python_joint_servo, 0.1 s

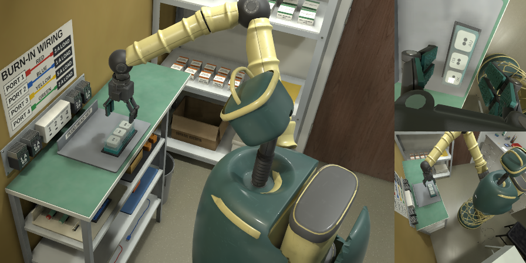R joints 145 28 31 108 -47 -60 117, 703 -183 134, 1 0 -100, -97 -26 -1, 84. Torso joints 516. Base. Camera -232 854 1203, 39 -67 -63, -82 -56 9
arm.servo_j([2.537, 0.487, 0.544, 1.882, -0.816, -1.044, 2.047])
arm.gripper.move(0.084)
torso.move(0.516)
base.move(0.000, 0.000, 0.000)

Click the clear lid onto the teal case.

arm.servo_j([2.549, 0.488, 0.552, 1.869, -0.801, -1.070, 2.036])
torso.move(0.515)
